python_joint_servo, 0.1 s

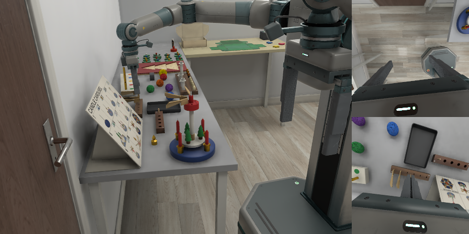R joints 93 47 -101 80 -84 84 35, 674 -373 93, -5 1 -100, 5 100 1, 2. L joints 107 80 -86 125 105 -106 47, 414 441 260, 0 0 -100, 0 -100 0, 128. Torso joints 582. Base. Camera 766 892 541, -18 -89 -42, -97 22 -4
right.servo_j([1.631, 0.817, -1.771, 1.398, -1.464, 1.458, 0.615])
right.gripper.move(0.002)
left.servo_j([1.874, 1.400, -1.495, 2.189, 1.836, -1.842, 0.827])
left.gripper.move(0.128)
torso.move(0.582)
base.move(0.000, 0.000, 0.000)

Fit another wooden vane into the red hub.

right.servo_j([1.675, 0.807, -1.754, 1.479, -1.448, 1.503, 0.504])
right.gripper.move(0.000)
